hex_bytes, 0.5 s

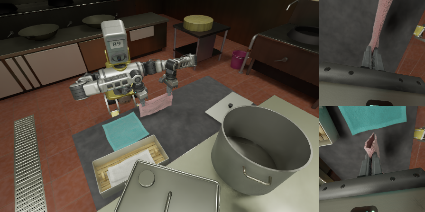R -113 688 745, 9 100 4, -53 2 85, 4. L 54 688 846, -7 100 -6, -52 2 85, 4. Base. Camera 892, -1 69 73, 100 1 0

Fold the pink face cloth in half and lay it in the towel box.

CD455477E85880C83FFFFCE752485584F7FF846FFF800800800
